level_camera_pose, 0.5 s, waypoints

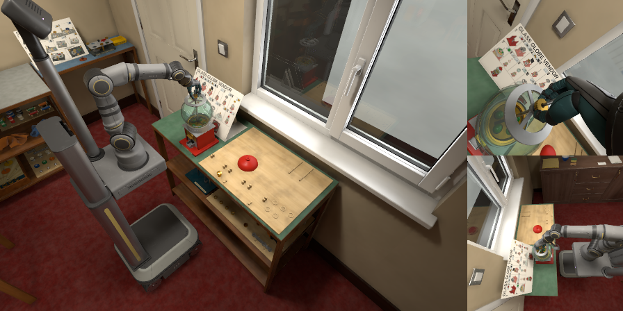R -195 786 1136, -2 100 -1, 60 2 80, 17, tips 12 25 104, 20 55 105, 5 54 105. Base. Camera 1920, 0 74 68, 100 0 0
R451697534498600499560502580017t500500500i500500500m500500500 B500500500

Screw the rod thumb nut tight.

R451696534500600501595500469002t502513496i499492498m499492497
